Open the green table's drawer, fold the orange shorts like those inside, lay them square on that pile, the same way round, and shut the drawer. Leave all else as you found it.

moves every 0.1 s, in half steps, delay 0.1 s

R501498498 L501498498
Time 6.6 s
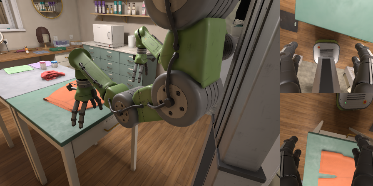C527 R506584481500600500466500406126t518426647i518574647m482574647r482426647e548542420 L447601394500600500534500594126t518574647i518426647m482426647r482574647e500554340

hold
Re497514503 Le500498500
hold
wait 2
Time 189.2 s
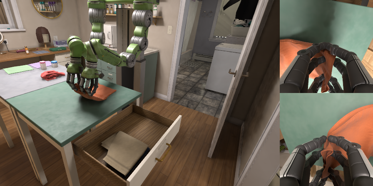C527 R409599461494598479551521583001t518494646i518511646m482509646r482491646e415563547 L432599447484598485450479416000t518504646i518495648m482492644r482508646e482567515

hold
hold
hold
R507482513495500503500 L505482513494500501500
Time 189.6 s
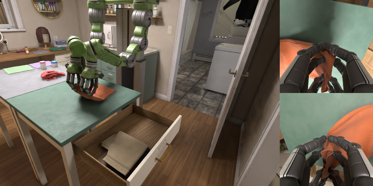C527 R408599460494598479551521584001t518494646i518511646m482509646r482491646e415563547 L432600446485598485450480416000t518504646i518495648m482492644r482508646e482566515

R513466519489500507500 L512466522489502505500
R514458523487500507500 L514458523487502507500
R514460523489500507500i500458471 L514460523489500507500
R514462521489500507500 L512462522491500506500
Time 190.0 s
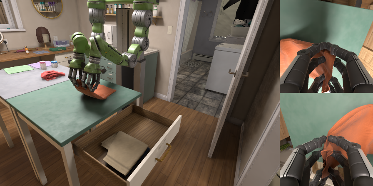C527 R411593464490596472550529582001t518494646i518511646m482509646r482491646e417565551 L434593450481596478450471418000t518504646i518495648m482492644r482508646e485568519

R511464518489500507500 L511464518491500504500
R511464518491500506500 L510464516491500504500
R511464518491500506500 L511464518489500507500
R511466518491500506500 L511464518489500507500
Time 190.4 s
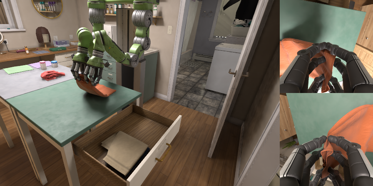C527 R413585468486593465548537579001t518494646i518511646m482509646r482491646e419565556 L436585453477593471451464421000t518504646i518495648m482492644r482508646e488569524

R513466517491500506500m500459470 L511464518491500504500
R510464516491500506500 L508466516493500504500
R510466514491500506500 L508466515491500506500
R507468513491500504500 L508468515491500506500
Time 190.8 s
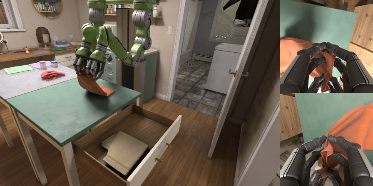C527 R415577471482589459546545577000t518494646i518511646m482508645r482491646e420565559 L438578457473590465453456423000t518504646i518495648m482492644r482508646e490569527

R507468513491500504500 L507468513493500504500
R507468513491500506500 L507468513493500504500
R507470513493500506500r500543468 L507468513491500504500
R507468513493500504500 L507470513491500504500
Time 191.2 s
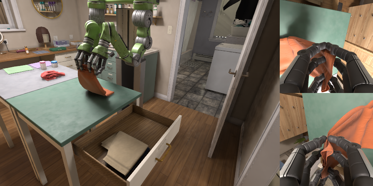C527 R417571473478586453545551573000t518494646i518511645m482508645r482491646e421565561 L440571459470586460455450426000t518504646i518495648m482493644r482508646e491569530

R507470513493500504500 L507470513493500504500
R507470511491500504500 L507470511493500504500
R507472511493500504500 L504470509493500504500
R504472509493500506500 L505472511495500503500m500536475
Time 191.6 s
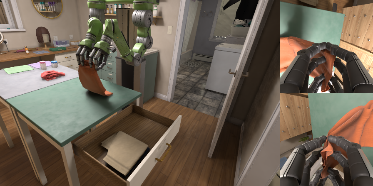C527 R418564475476582449543557570000t518494646i518511645m482508645r482491647e422564563 L441564461467583454457444430000t518504646i518495648m482493643r482508646e492569531

R504470509493500506500 L505472511493500506500
R504472509493500504500 L504472509493500504500
R504474507495500503500 L504476507495500503500
R501484506497500503500 L503484505
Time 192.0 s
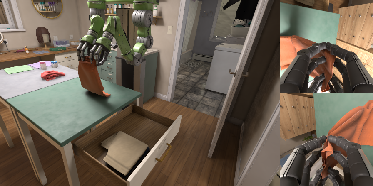C527 R419559476473579445541561567000t518494646i518511645m482508645r482491647e423563564 L442558462465579451458439432000t518504646i518495648m482493643r482508646e493568532

hold
hold
hold
hold
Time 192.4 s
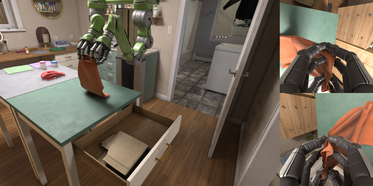C527 R419557476472578444541562567000t518494646i518511645m482508645r482491647e424563564 L442557462464579450459439433000t518504646i518495648m482493643r482508646e493568532

hold
R500496502 L500496502
R500486502e500488498 L500486502e500490498
R500470502e500472500 L500470502e500474498
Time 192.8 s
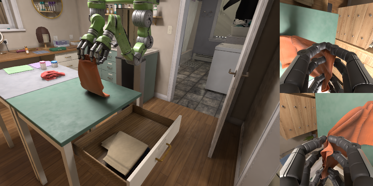C527 R419557476472578444541562567000t518494646i518511645m482508645r482491647e424563564 L442557462464579450459439433000t518504646i518495648m482493643r482508646e493568532

R501456504e500458498 L499456502e498460499
R501446504e501452496 L499446504e497452497
R501446504e501452496 L501446504e498452499
R500452502e500454500 L500452502e500454500
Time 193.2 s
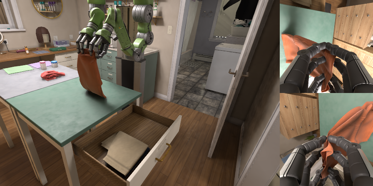C527 R419547476473578444541562567000t518494646i518511645m482508645r482491647e424555564 L442547462464579450459439433000t518504646i518495648m482493643r482508646e492560532

R500458502e499456502 L500456502e500458502
R500464502e499462504 L500464502e503462503
R501478504e499476504 L501478504e503476505
hold
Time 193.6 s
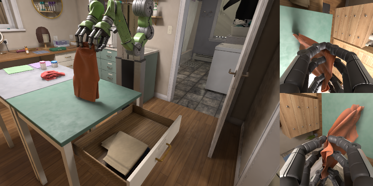C527 R419539476472578444541562567000t518494646i518511645m482508645r482491647e424545564 L442539462464579450459439433000t518504646i518495648m482493643r482508646e493550532

hold
hold
hold
hold
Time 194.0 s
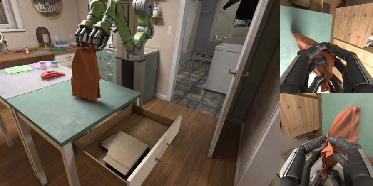C527 R419539476473578444541562567000t518494646i518511645m482508645r482491647e424544564 L442539462464579450459439432000t518504646i518495648m482493643r482508646e493549532

L500498502
hold
hold
hold
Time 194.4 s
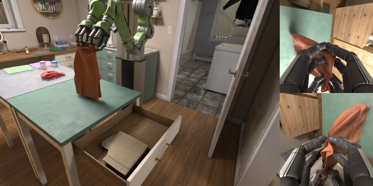C527 R419539476472578444541562567000t518494646i518511645m482508645r482491647e424544564 L442539462464579450459439432000t518504646i518495648m482493643r482508646e493549532

hold
hold
hold
hold
